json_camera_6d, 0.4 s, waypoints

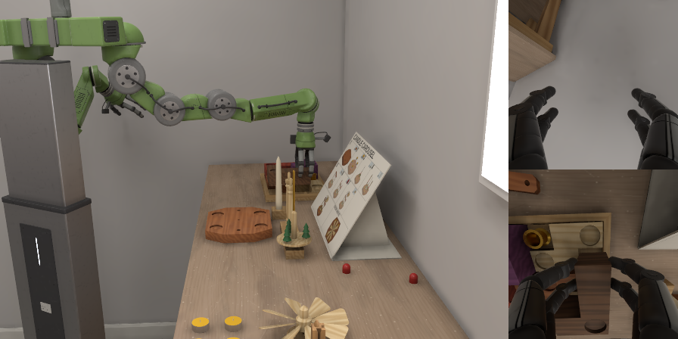R 179 7 1938, -1 96 27, 5 27 -96, 42, tips 18 -29 145, 18 29 146, -18 30 146, -18 -29 146. L -519 -249 2269, 42 44 79, -85 -12 52, 112, tips 18 64 147, 18 -64 147, -18 -64 147, -18 64 146. Base. Camera 638, -2 -96 -27
{"right": {"position": [0.179, 0.007, 1.938], "rotation": [0.999, -0.007, 0.051, 0.051, 0.265, -0.963], "gripper": 0.042, "thumb": [0.018, -0.029, 0.145], "index": [0.018, 0.029, 0.146], "middle": [-0.018, 0.030, 0.146], "ring": [-0.018, -0.029, 0.146]}, "left": {"position": [-0.519, -0.249, 2.269], "rotation": [-0.323, 0.892, -0.317, -0.847, -0.123, 0.518], "gripper": 0.112, "thumb": [0.018, 0.064, 0.147], "index": [0.018, -0.064, 0.147], "middle": [-0.018, -0.064, 0.147], "ring": [-0.018, 0.064, 0.146]}, "base": [0.000, 0.000, 0.000]}

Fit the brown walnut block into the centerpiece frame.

{"right": {"position": [0.179, 0.016, 1.941], "rotation": [0.999, 0.001, 0.054, 0.052, 0.265, -0.963], "gripper": 0.027, "thumb": [0.018, -0.006, 0.137], "index": [0.018, -0.005, 0.132], "middle": [-0.018, -0.006, 0.131], "ring": [-0.018, 0.006, 0.131]}, "left": {"position": [-0.519, -0.249, 2.269], "rotation": [-0.323, 0.892, -0.317, -0.847, -0.122, 0.518], "gripper": 0.112, "thumb": [0.018, 0.064, 0.147], "index": [0.018, -0.064, 0.147], "middle": [-0.018, -0.064, 0.147], "ring": [-0.018, 0.064, 0.146]}, "base": [0.000, 0.000, 0.000]}
